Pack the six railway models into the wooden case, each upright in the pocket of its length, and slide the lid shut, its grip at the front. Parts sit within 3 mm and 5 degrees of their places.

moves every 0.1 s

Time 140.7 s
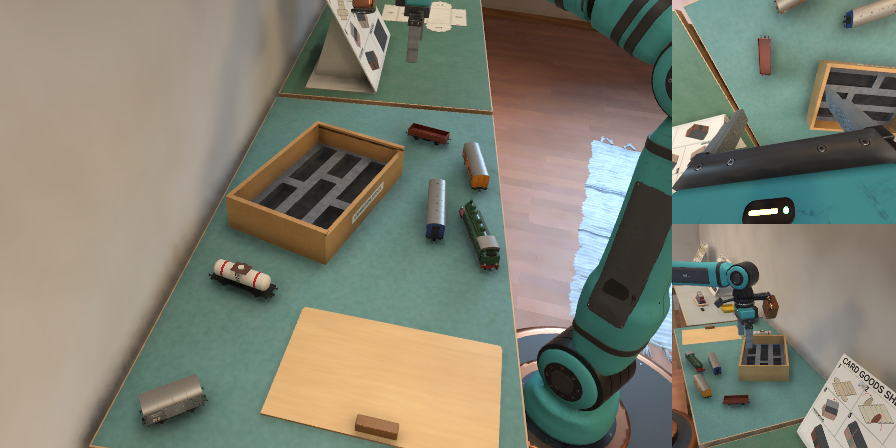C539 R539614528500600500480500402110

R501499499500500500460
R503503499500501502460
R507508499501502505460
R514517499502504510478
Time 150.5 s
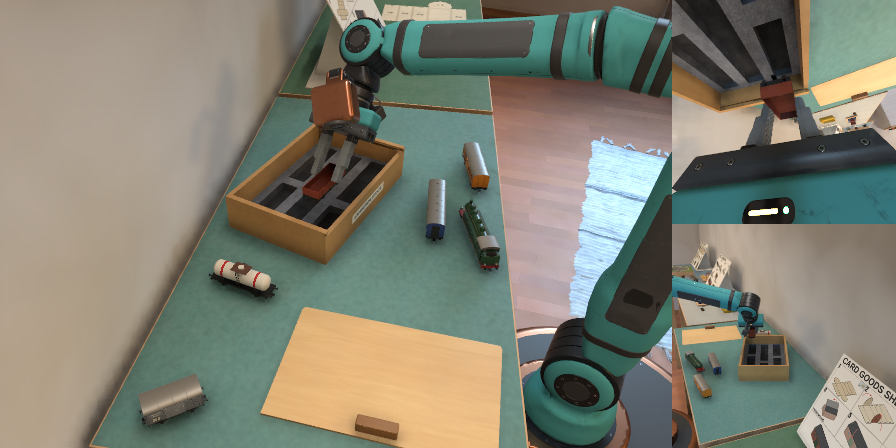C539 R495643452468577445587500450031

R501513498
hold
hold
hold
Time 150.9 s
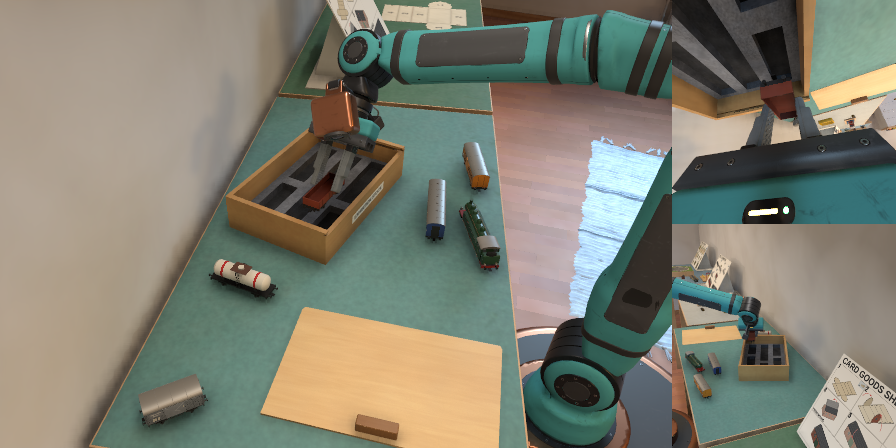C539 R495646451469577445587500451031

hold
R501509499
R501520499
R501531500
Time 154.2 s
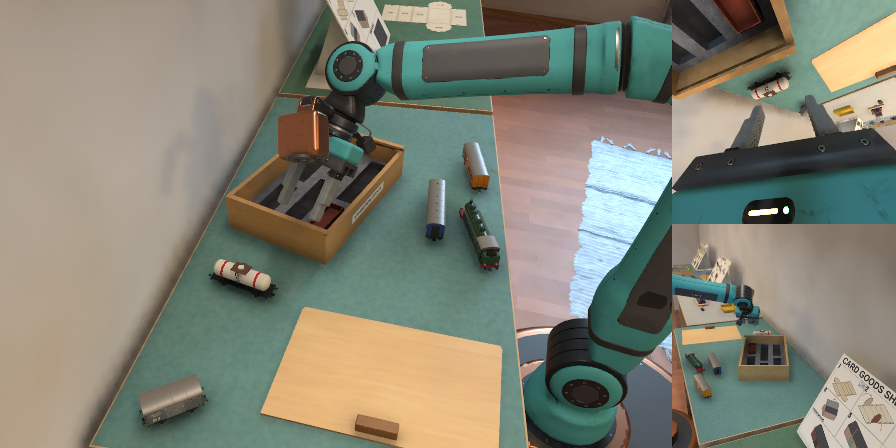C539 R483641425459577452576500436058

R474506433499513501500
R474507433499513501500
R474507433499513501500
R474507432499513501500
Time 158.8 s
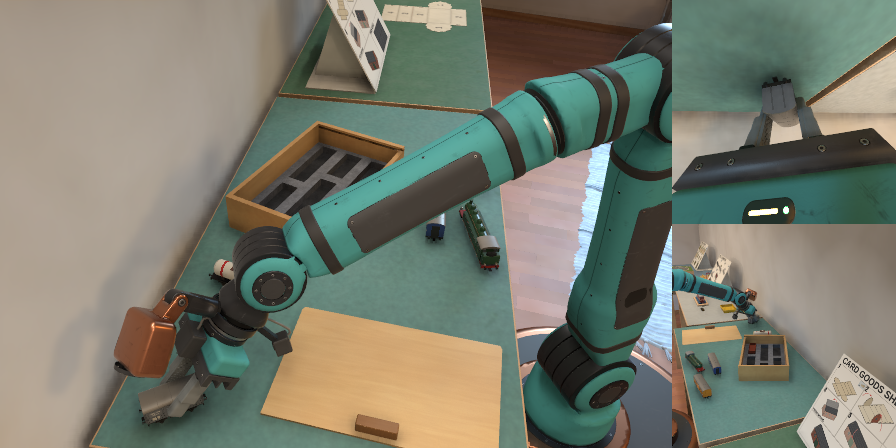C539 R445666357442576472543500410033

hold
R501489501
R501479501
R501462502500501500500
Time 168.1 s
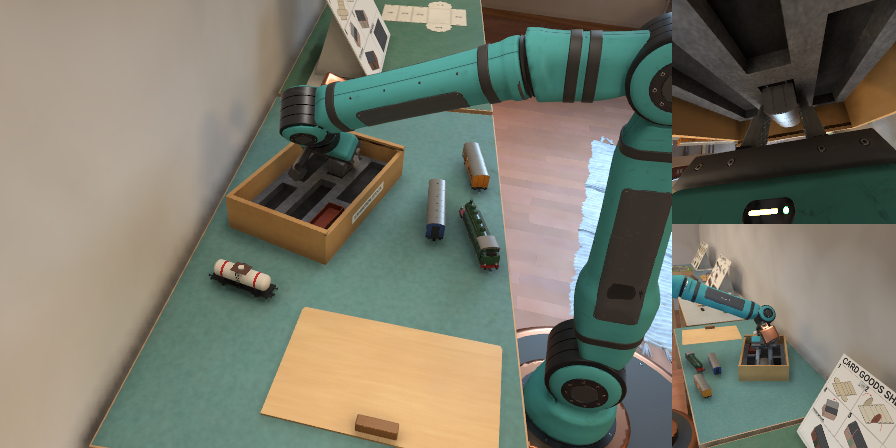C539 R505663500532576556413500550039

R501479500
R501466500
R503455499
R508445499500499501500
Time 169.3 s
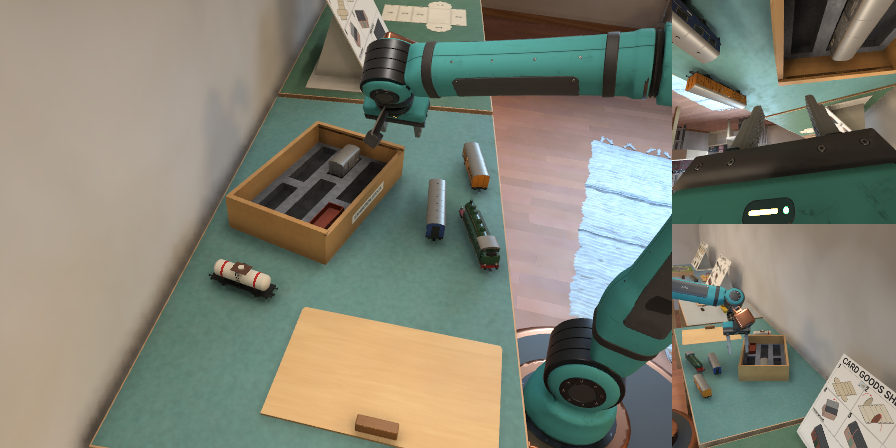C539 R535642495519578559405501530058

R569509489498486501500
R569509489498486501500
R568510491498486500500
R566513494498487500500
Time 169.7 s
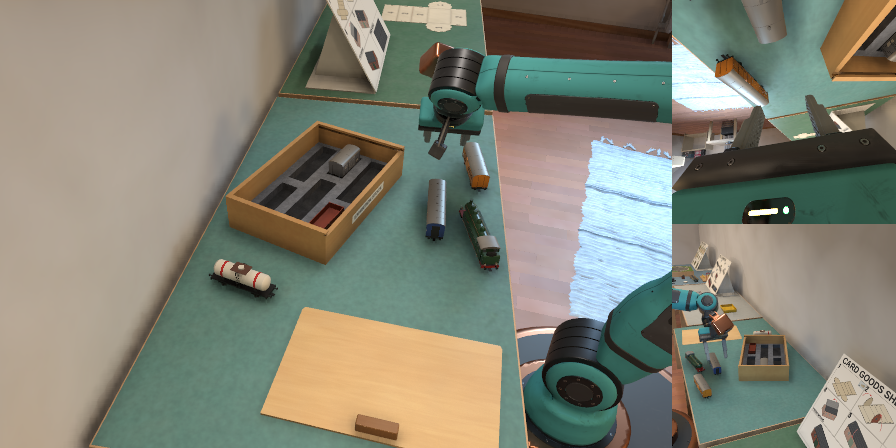C539 R556645492509580559401500515058

R558517498498488500500
R543522505499492500500
R528523510499495500500
R514521512
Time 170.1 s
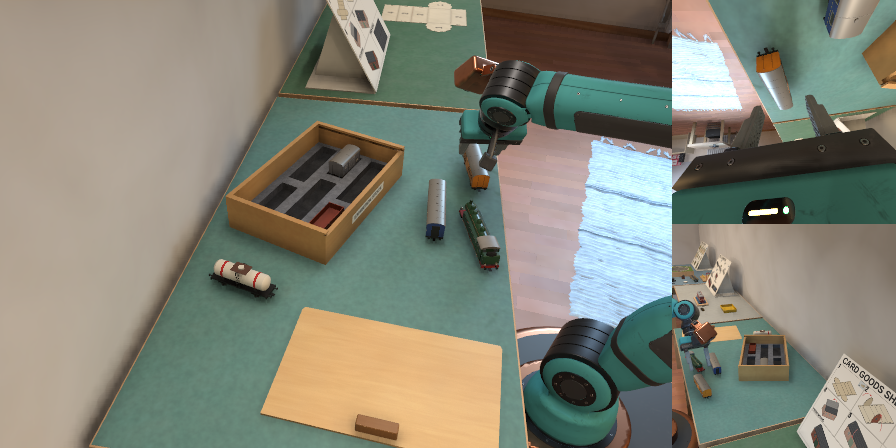C539 R572651492502581559400500504058

R506515510500499500500
R502508506
hold
hold
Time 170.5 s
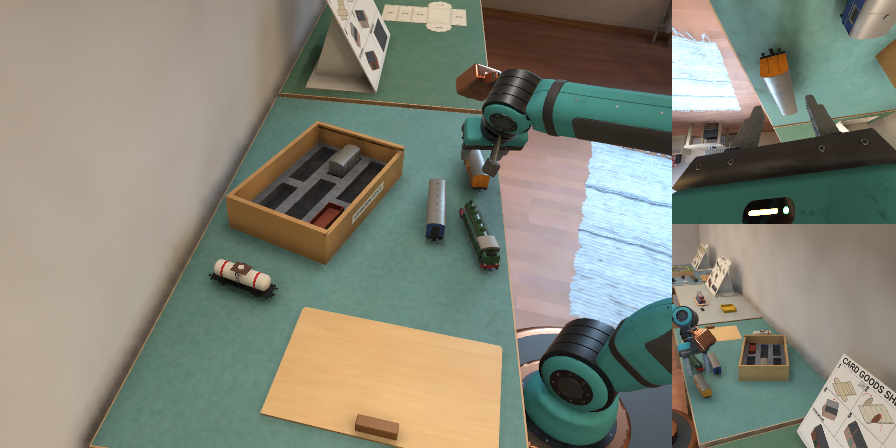C539 R573655494502581558400500503058

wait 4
R500500501
hold
hold
hold
R500506505
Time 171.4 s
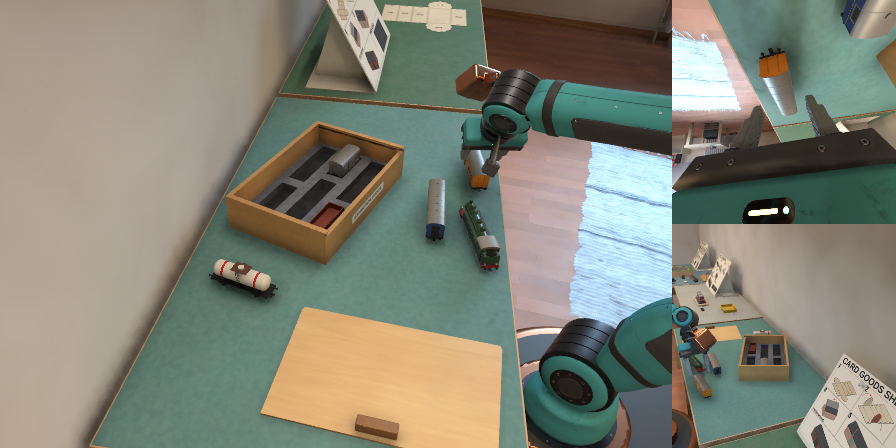C539 R573656495502581559400500503058

R500513509
R501521514
R501523515
R501521513
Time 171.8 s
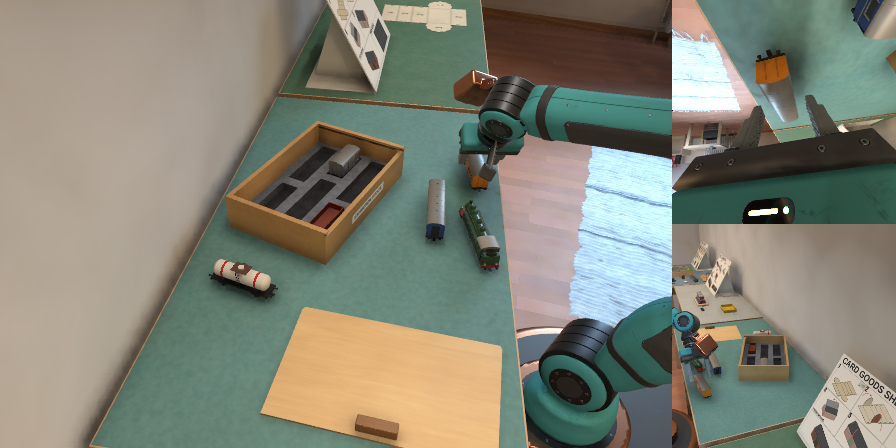C539 R573661498502581558400500503058

R501517510
R500510507
hold
hold
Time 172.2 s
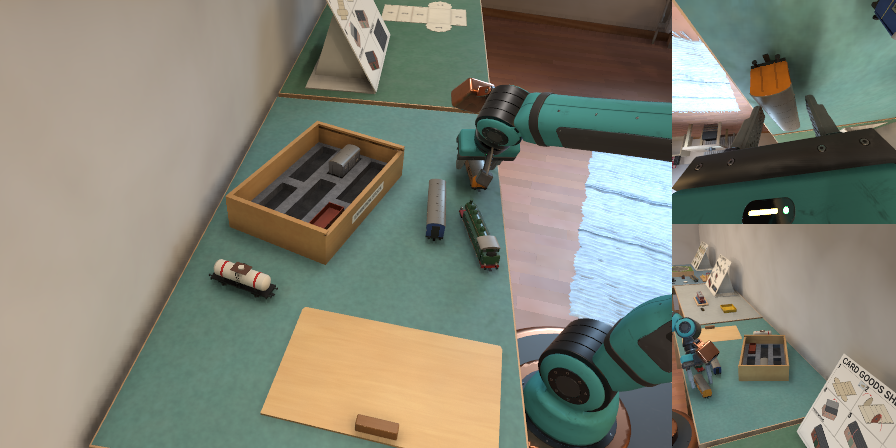C539 R574665501502581558400500503058

R501500500500500500460
R501499500500500500460
R501499500500500500460
R500499500500500500466
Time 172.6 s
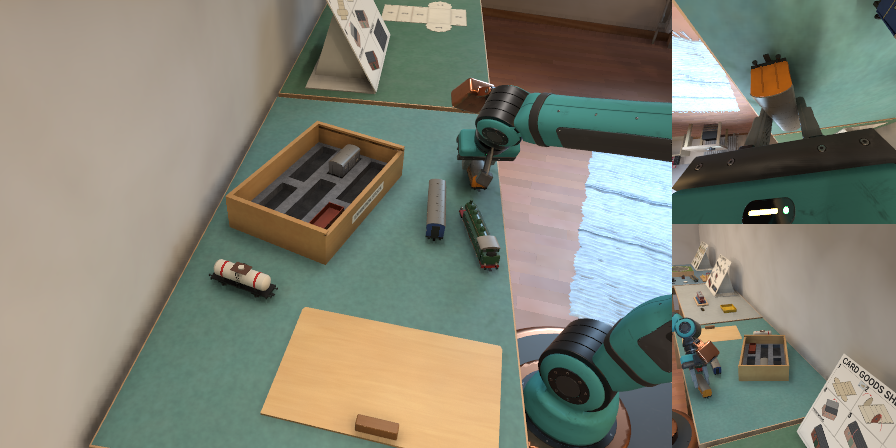C539 R574665501502581558400500503033

hold
hold
R501491500
R501481500
R500467500
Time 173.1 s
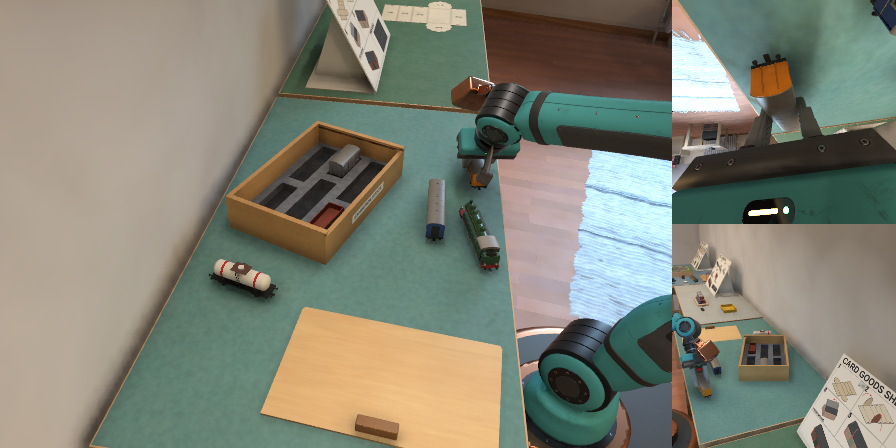C539 R574664501502581558400500503033

R498455500
R493444500500501500500
R486439500500502500500
R472443500500505500500
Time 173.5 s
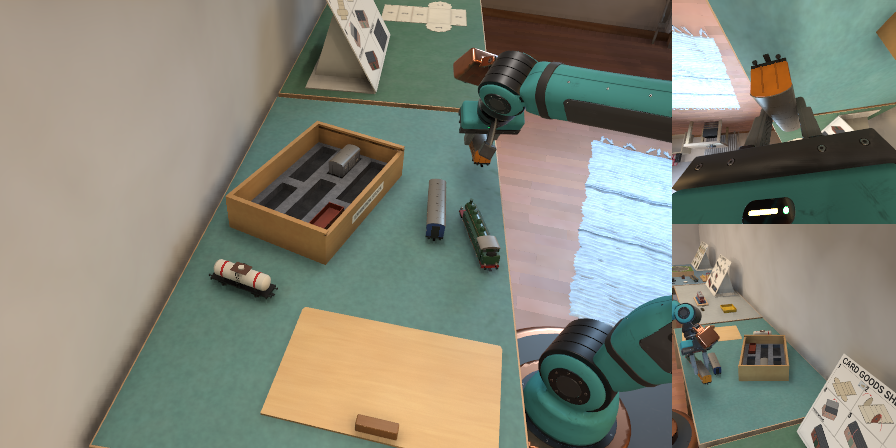C539 R572648501502581559400500503033

R459453500500507500500
R446470501500509500500
R437484501500510500500
R432494500500511500500
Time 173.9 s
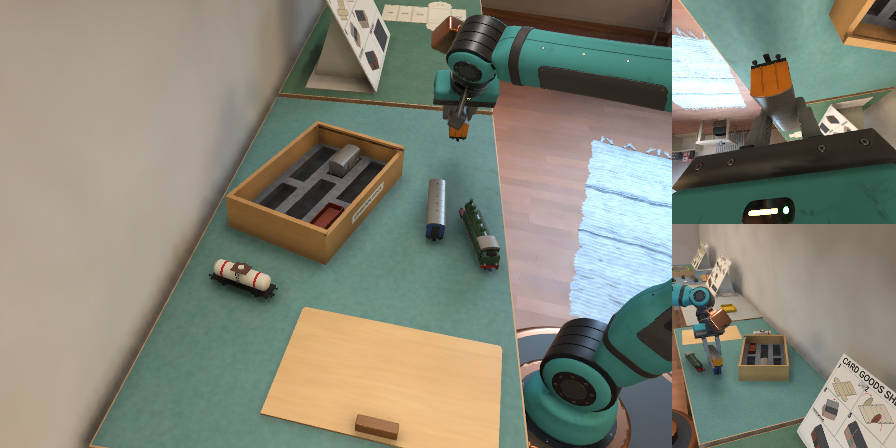C539 R557636501507581558401500512033

R430497500500512500500
R431498499500512500500
R431499499500512500500
R431499498500511500500
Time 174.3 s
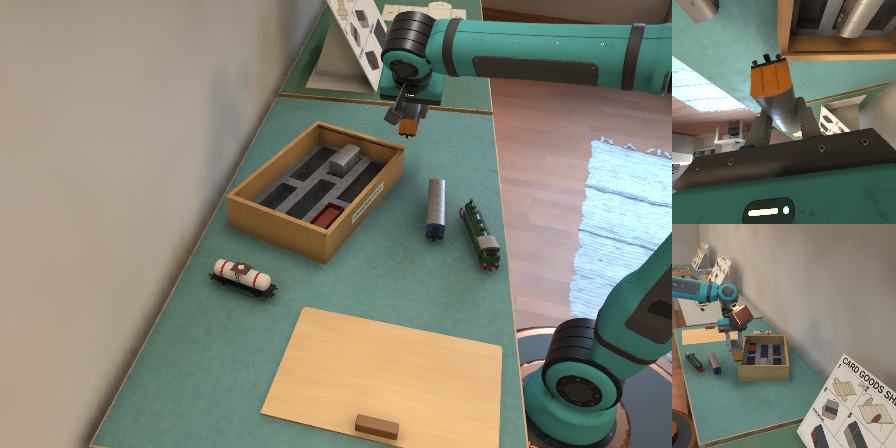C539 R535635502515581557403500525033

R431499498500511500500
R431498499500511500500
R431498499500511501500
R431499499500512501500
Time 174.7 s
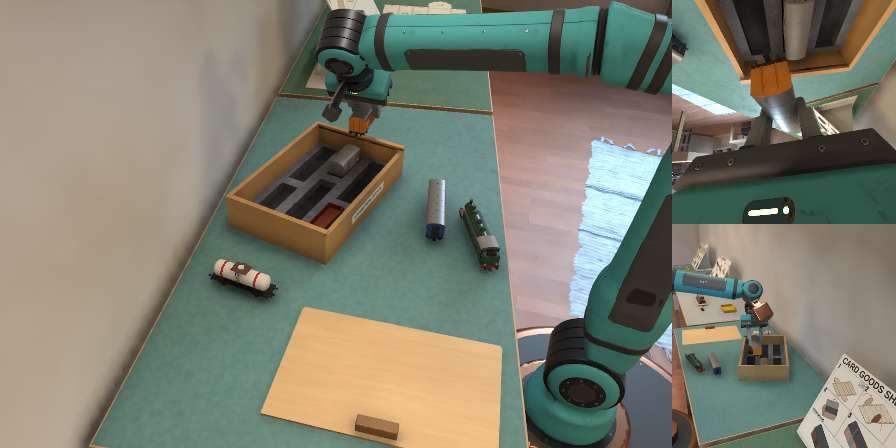C539 R513635502522581554407500537033

R434502498500511500500
R441512498500510500500
R452522499500508500500
R470528499
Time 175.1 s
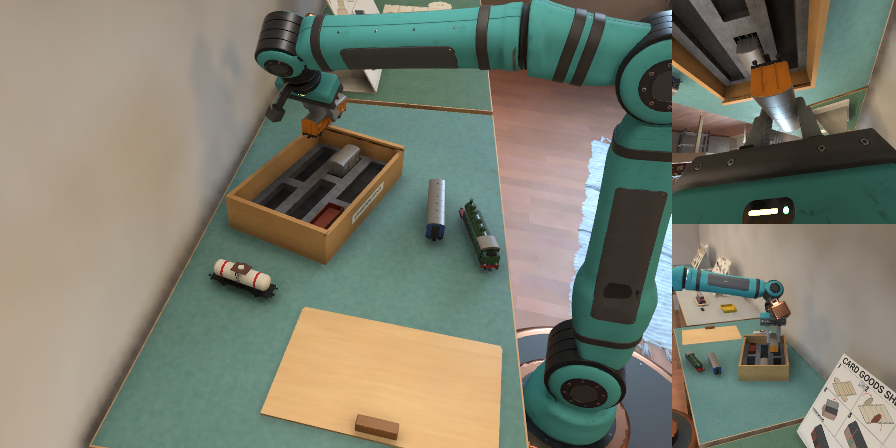C539 R493638502528581551412500547033

R485527499
R496519499
R500511499
hold
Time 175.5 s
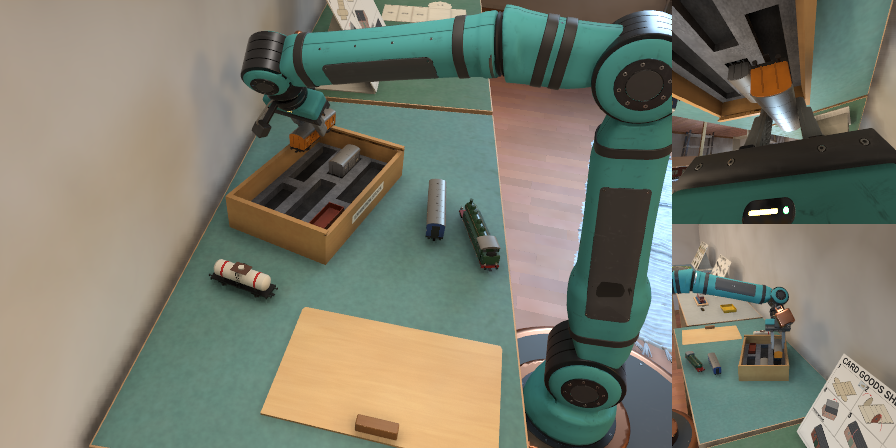C539 R489646502529581551413500549033

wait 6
R501498499
hold
hold
R501508499
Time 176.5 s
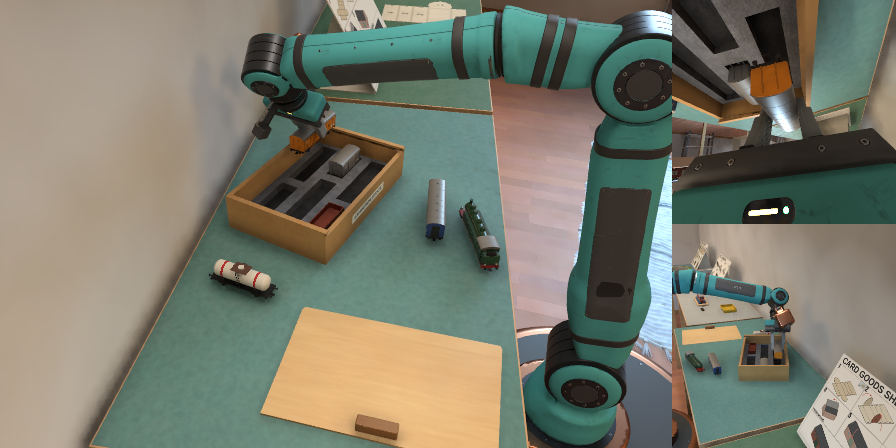C539 R489646502529581551413500549033

R501519499
R501530499
R501534500
R501531499
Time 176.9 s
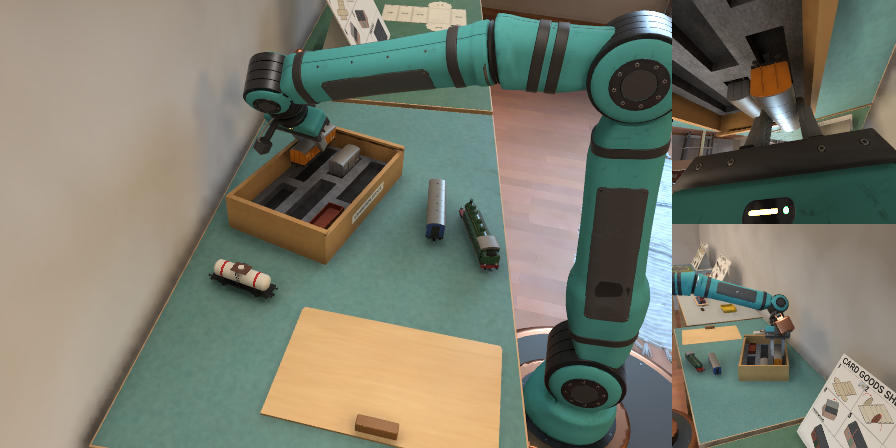C539 R489655502529581551413500549033

R501525499
R501520499
R501515499
R501510500
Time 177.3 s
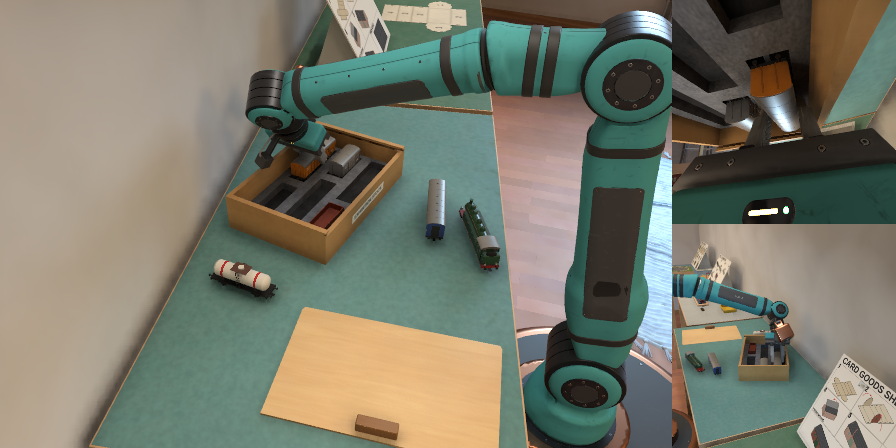C539 R489662502529581551413500549033

hold
hold
hold
hold
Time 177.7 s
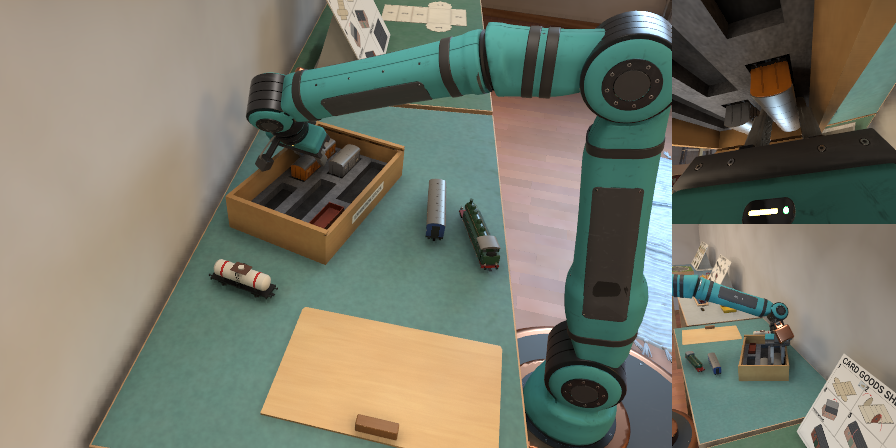C539 R489663502529581551413500549033

R501499499500500500510
R501499499500500500505
hold
hold
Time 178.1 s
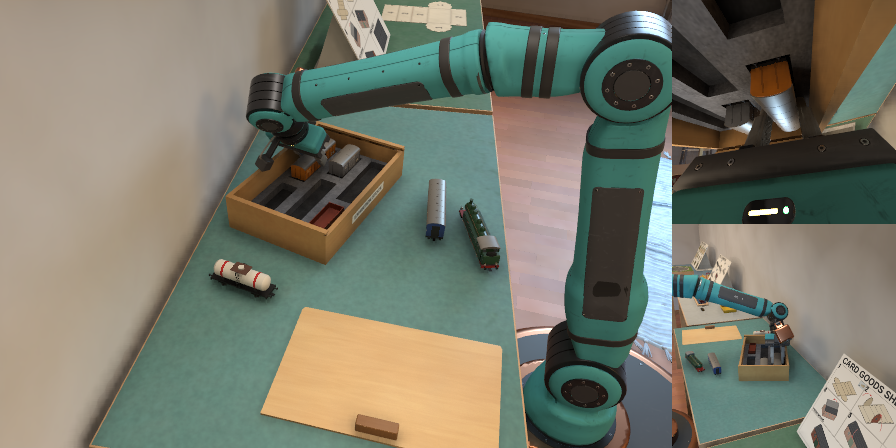C539 R489663502529581551413500549034

hold
hold
R500498500
R500491500
R500481500
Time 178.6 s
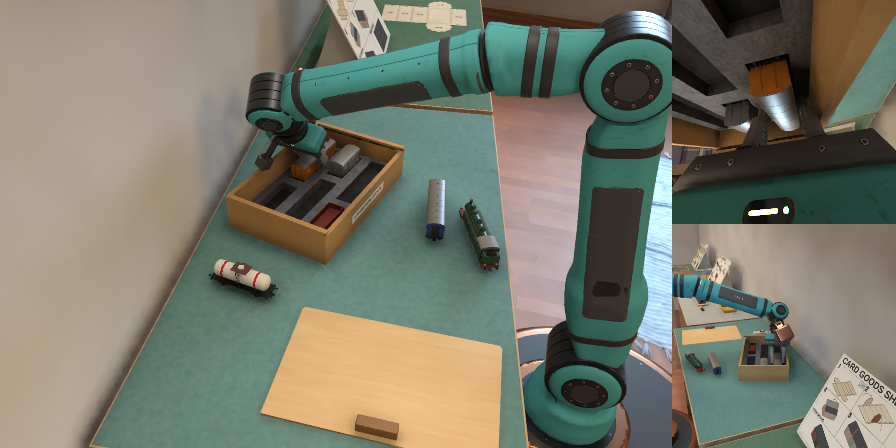C539 R489662502529581551413500549038

R501467499
R502455498
R507445494
R515443488500498500500
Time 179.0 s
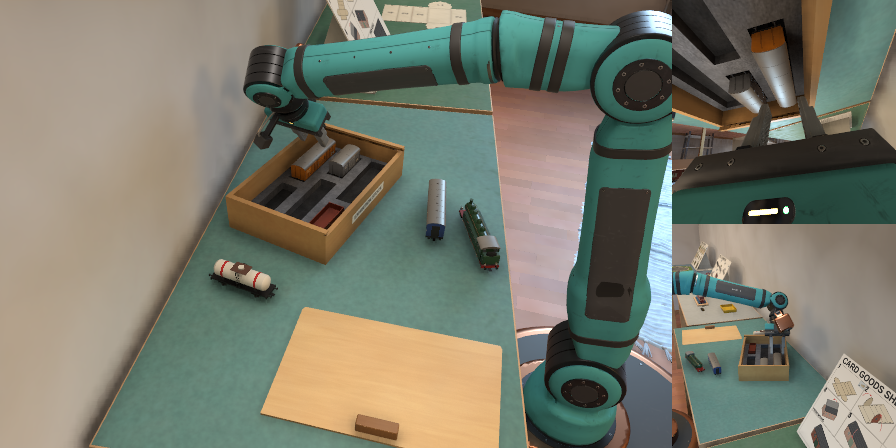C539 R490649501529581551413500549038

R529456476500495500500
R541473465500493500520
R550491457500491500500
R554502454500491500500
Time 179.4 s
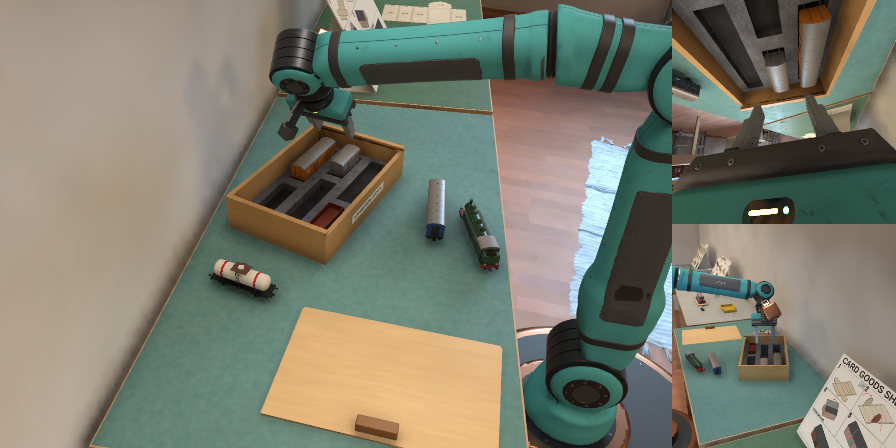C539 R502640490525581553409500542058

R555507453500491500500
R555508452500491500500
R555508452499491500500
R555508453499490500500
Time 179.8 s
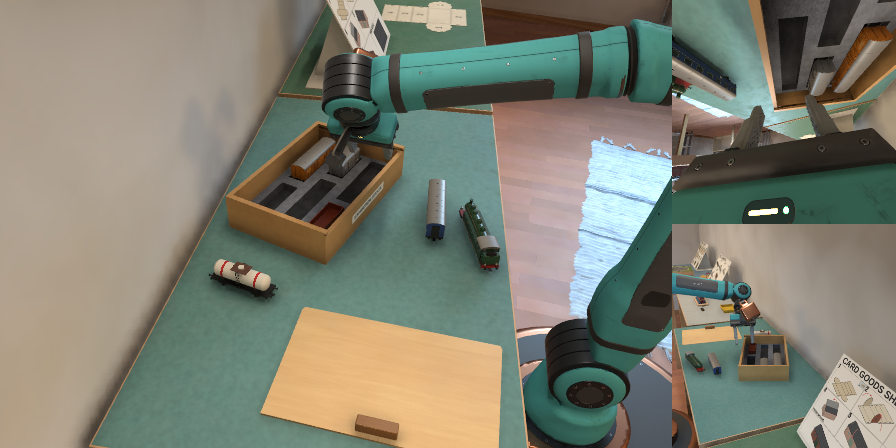C539 R518643475519581556405500533058

R556508453499490500500
R556509453499490500500
R555511455499491500500
R553514459499492500500
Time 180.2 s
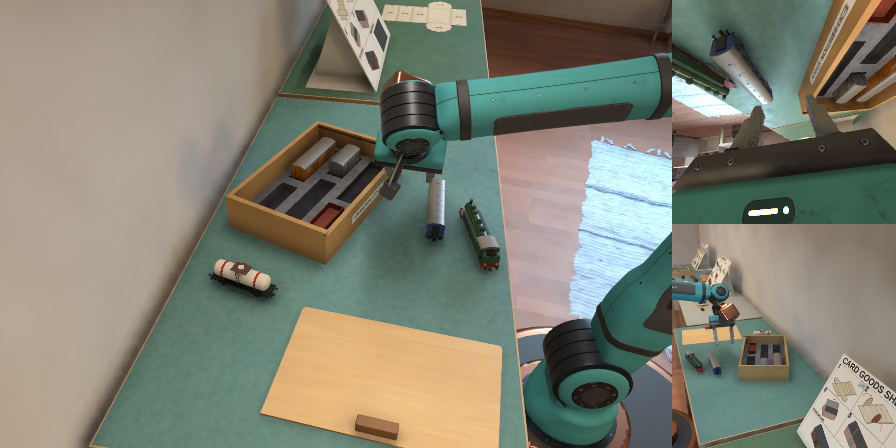C539 R535646460513581557402500522058

R545521472499493500500
R535525487499495500500
R521525499
R512519505
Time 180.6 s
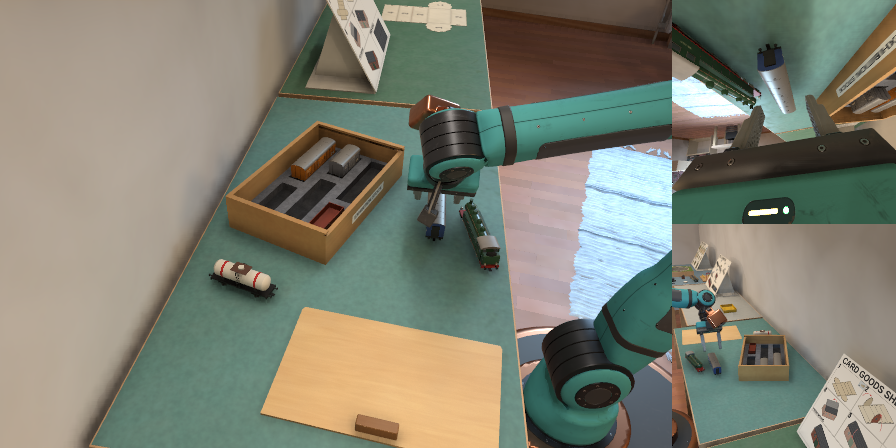C539 R546653455509581558401500517058

R505512505
hold
hold
hold
hold
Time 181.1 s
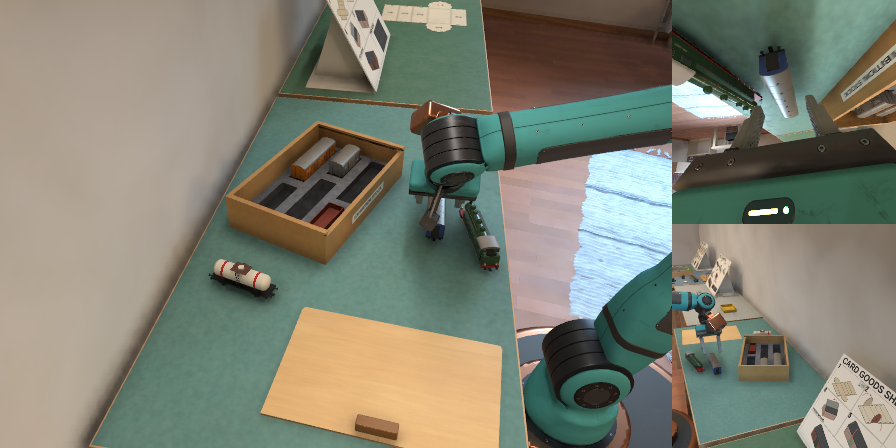C539 R547656456510581557401500517058

R501506504500499500500
R502513509
R503520513
R503522514
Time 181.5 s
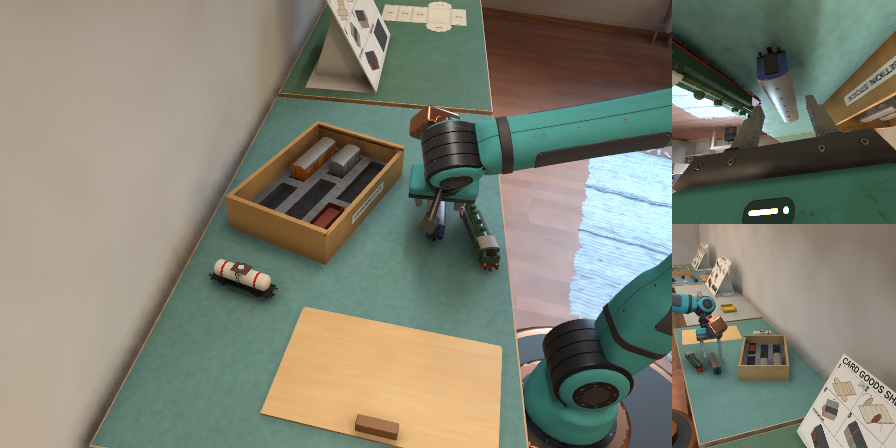C539 R547660459509581557401500516058

R503520513
R503516510
R502510506500500500500
hold
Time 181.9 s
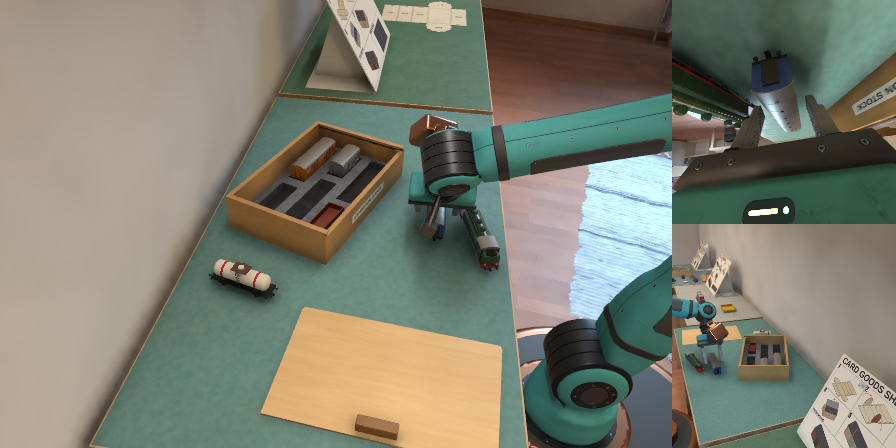C539 R548665462509581557401500516058

hold
R500499500500500500460
R500499500500500500460
R500499500500500500460
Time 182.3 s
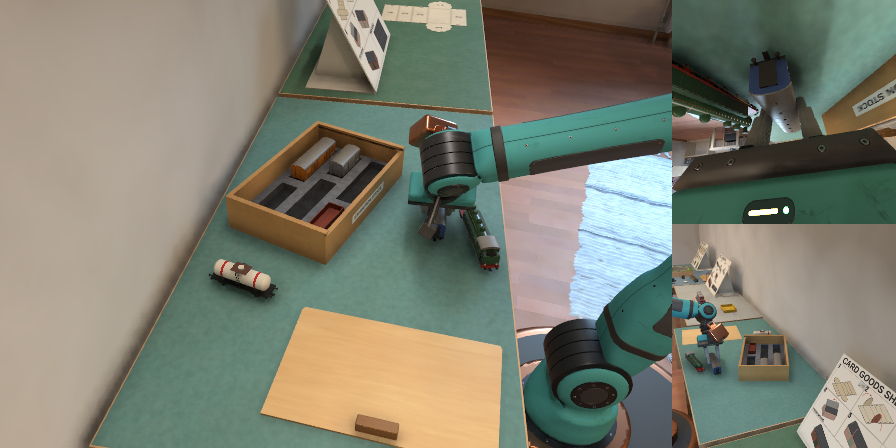C539 R548665462510582557401500516033

R501499500500500500490
R501499500500500500490
R501499500500500500490
hold
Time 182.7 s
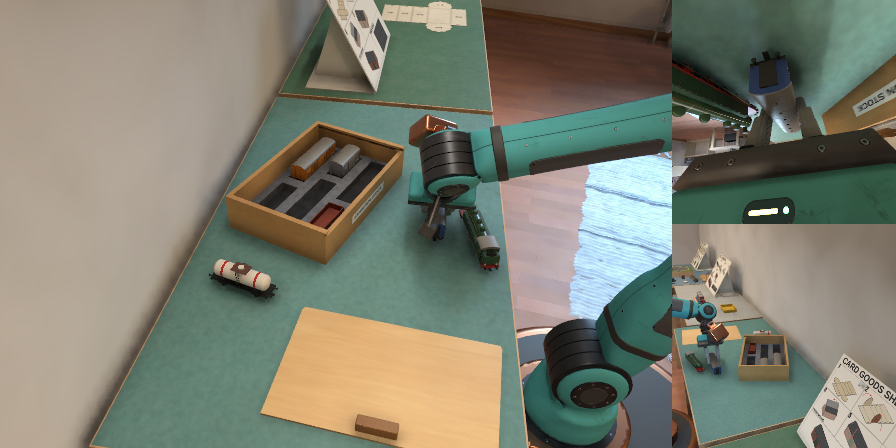C539 R548665462510582557401500516033

hold
hold
hold
R501490500
R500480500
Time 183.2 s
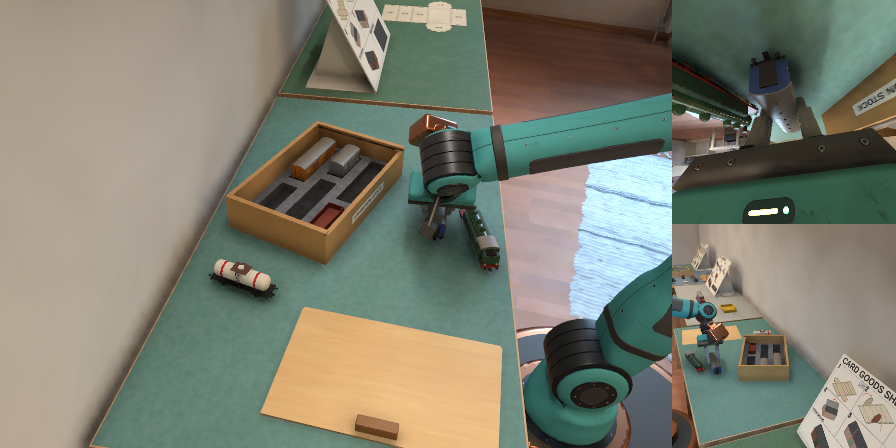C539 R548664462510582557401500516033

R500465500
R499452500
R497440502500501500500
R492435505500503500500
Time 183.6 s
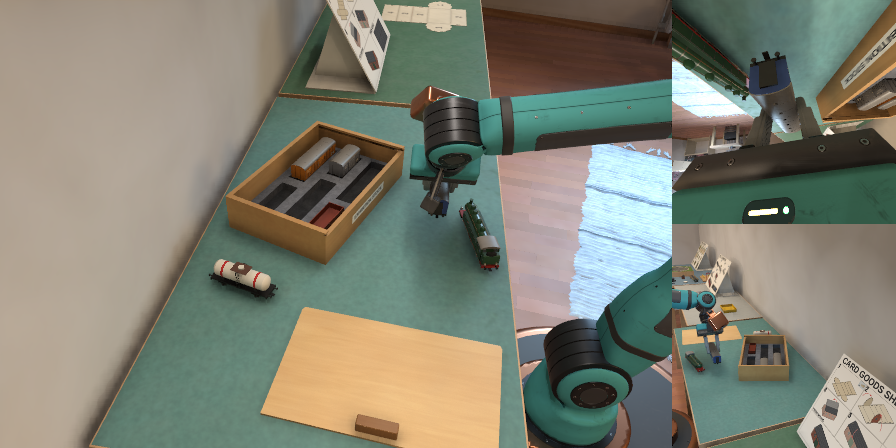C539 R547650463510582557401500516033

R480442513500507500500
R466456521501511500500
R452473529501514500500
R444486534501516500500
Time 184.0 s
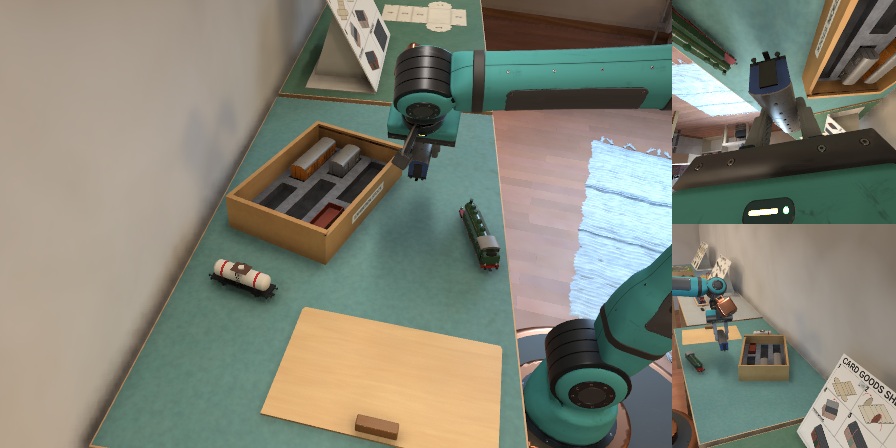C539 R537636469516582555404500527033

R440493537501518500500
R440498536501518500500
R447509532501516500500
R458521526501512500500
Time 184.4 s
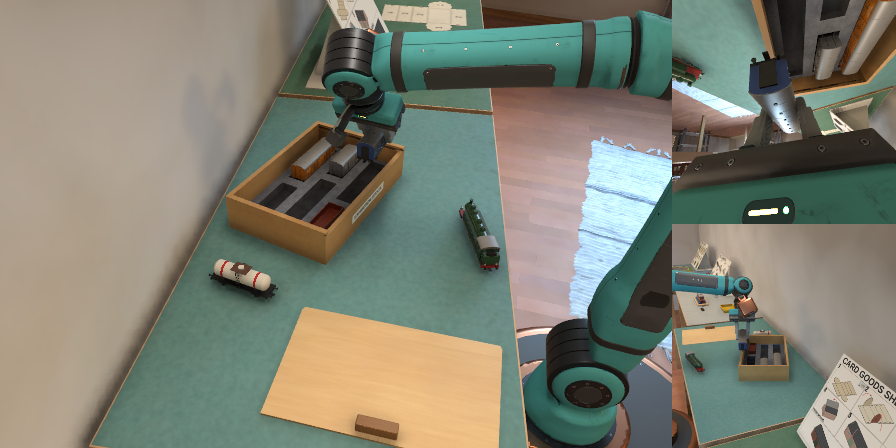C539 R518636481526582551411500545033

R474528517500508500500
R487529508
R496521502
R500512500
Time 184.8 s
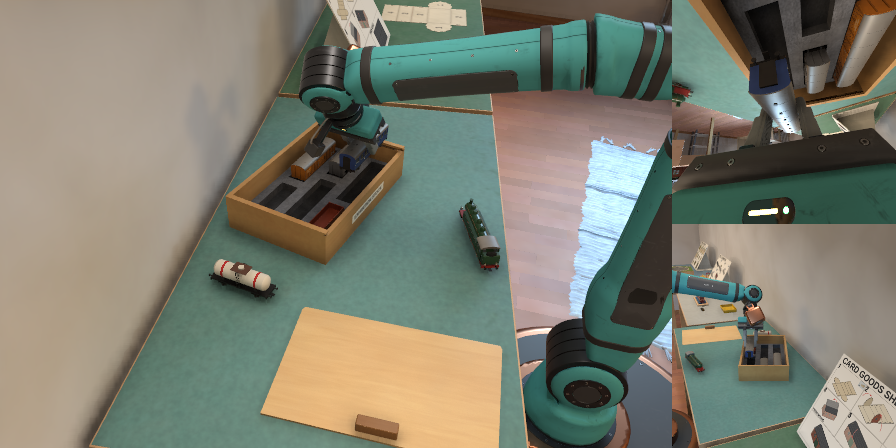C539 R513645484529582550413500550033

hold
hold
hold
hold
R501509499
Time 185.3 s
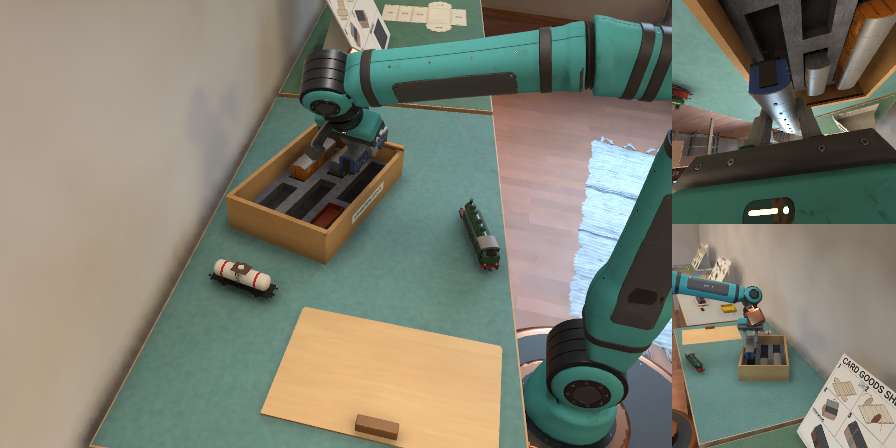C539 R513646484529582550413500550033

R501520499
R501530499501500500500
R501534500
R501531500
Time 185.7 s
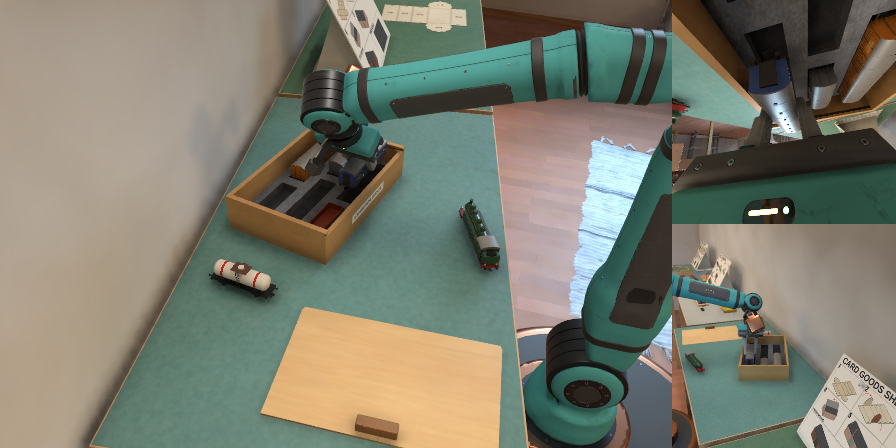C539 R513655484529581551413500550033

R501526500
R501520499
R501516499
R501510499
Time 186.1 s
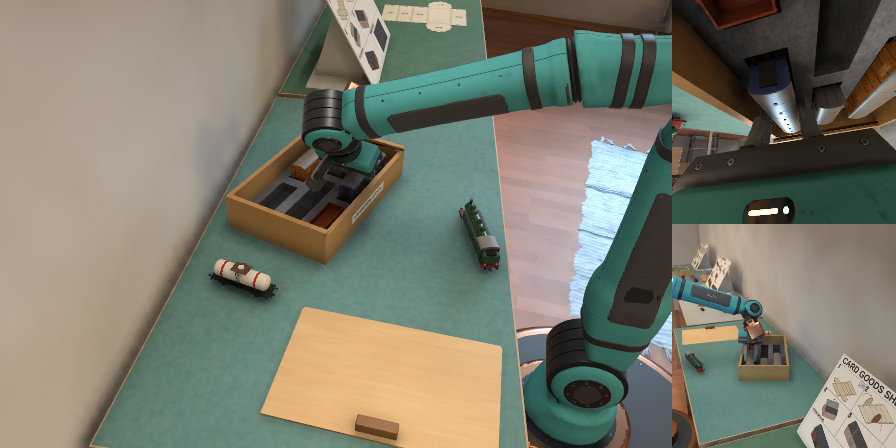C539 R513662484529581551413500550033

hold
hold
R501500500
hold
hold
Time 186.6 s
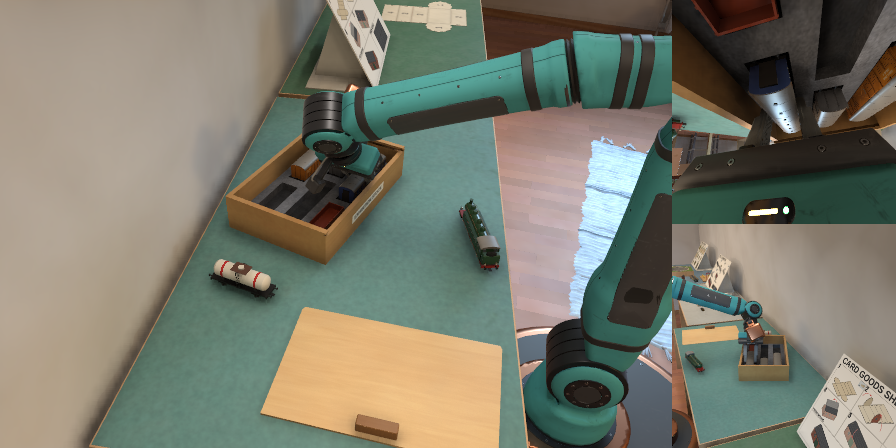C539 R513663484529581550413500550033

R501500500500500500500
R501499500
hold
hold
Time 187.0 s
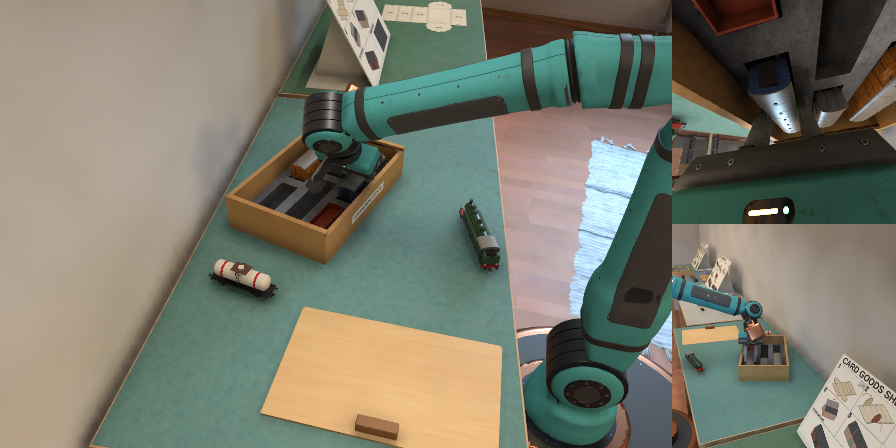C539 R513663484529582550413500550033

hold
hold
hold
hold
hold
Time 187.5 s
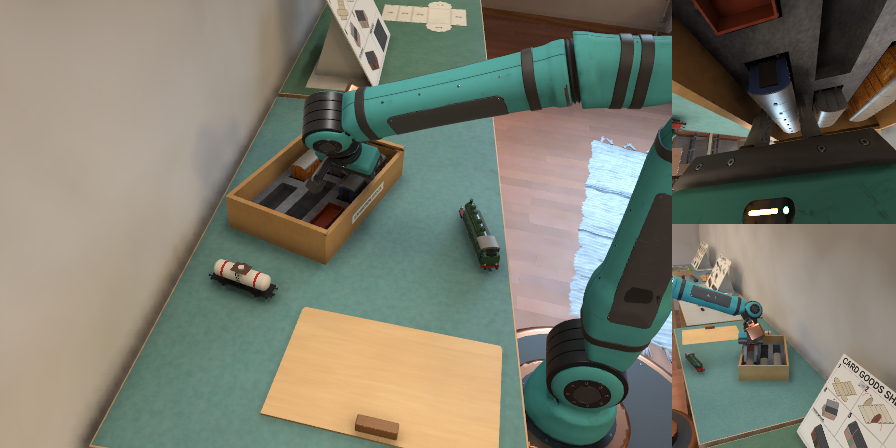C539 R513663484529582550413500550033

R501499500500500500510
R501499500500500500505
hold
hold
